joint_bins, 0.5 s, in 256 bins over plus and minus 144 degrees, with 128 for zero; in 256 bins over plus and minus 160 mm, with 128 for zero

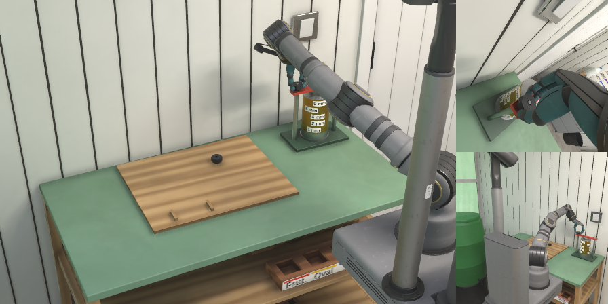R joints -29 64 -63 33 19 86 69, 636 27 194, 0 0 -100, 34 -94 0, 24, tips 12 20 104, 18 57 106, 3 56 105. Torso joints 574. Base. Camera -918 964 1096, 77 -36 -53, -42 -91 -1

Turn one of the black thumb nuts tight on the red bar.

120 120 129 146 126 112 114 98 127 117 130 128 137 130 128 133 129 128 128 128 128
